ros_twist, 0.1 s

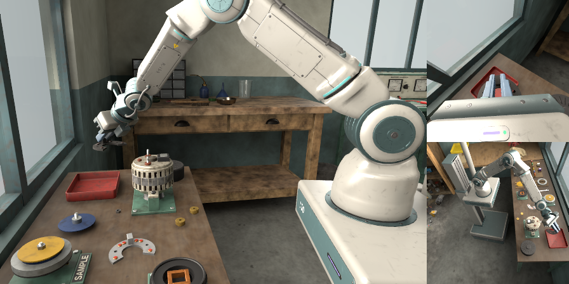R 719 -324 174, 64 -42 -64, -56 -83 -1, 11. Base. Camera 367 554 412, 2 -96 -27, -100 -2 2

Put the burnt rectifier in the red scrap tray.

twist: {linear: {x: 0.083, y: -0.046, z: -0.207}, angular: {x: 0.05, y: 0.01, z: -1.16}}
gripper: {position: 0.000}
cmd_vel: {linear: {x: 0.000, y: 0.000}, angular: {z: 0.00}}
